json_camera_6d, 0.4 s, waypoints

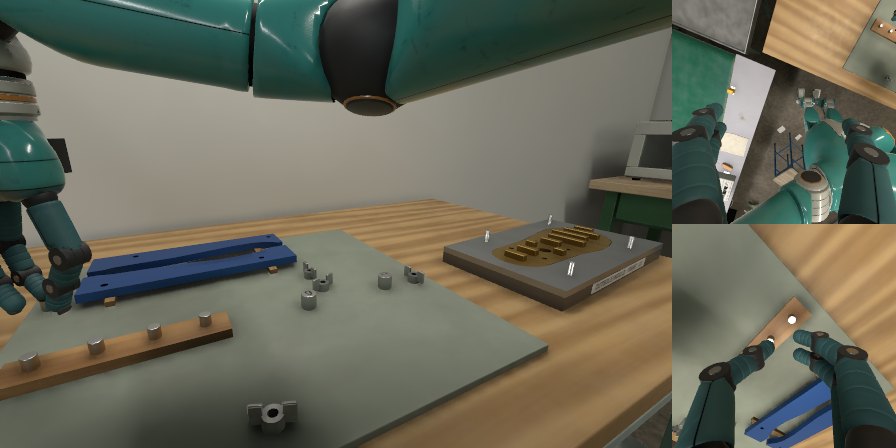R -263 61 288, 1 96 28, -96 -7 26, 20, tips 0 -19 145, 12 18 146, -12 18 146. L -387 -189 -239, 0 96 28, 70 -20 69, 126, tips 0 75 145, 12 -74 147, -12 -74 147. Base. Head -46 16. Camera 1070, 0 -96 -28
{"right": {"position": [-0.263, 0.061, 0.288], "rotation": [-0.272, 0.270, -0.924, -0.962, -0.070, 0.263], "gripper": 0.020, "thumb": [0.000, -0.019, 0.145], "index": [0.012, 0.018, 0.146], "middle": [-0.012, 0.018, 0.146]}, "left": {"position": [-0.387, -0.189, -0.239], "rotation": [-0.717, -0.195, 0.669, 0.697, -0.201, 0.689], "gripper": 0.126, "thumb": [0.000, 0.075, 0.145], "index": [0.012, -0.074, 0.147], "middle": [-0.012, -0.074, 0.147]}, "base": [0.000, 0.000, 0.000], "head": [-0.799, 0.280]}

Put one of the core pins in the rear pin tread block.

{"right": {"position": [-0.276, 0.081, 0.289], "rotation": [-0.261, 0.270, -0.927, -0.965, -0.073, 0.251], "gripper": 0.020, "thumb": [0.000, -0.019, 0.145], "index": [0.012, 0.019, 0.146], "middle": [-0.012, 0.018, 0.146]}, "left": {"position": [-0.387, -0.189, -0.238], "rotation": [-0.717, -0.196, 0.669, 0.697, -0.201, 0.689], "gripper": 0.126, "thumb": [0.000, 0.075, 0.145], "index": [0.012, -0.074, 0.147], "middle": [-0.012, -0.074, 0.147]}, "base": [0.000, 0.000, 0.000], "head": [-0.799, 0.280]}
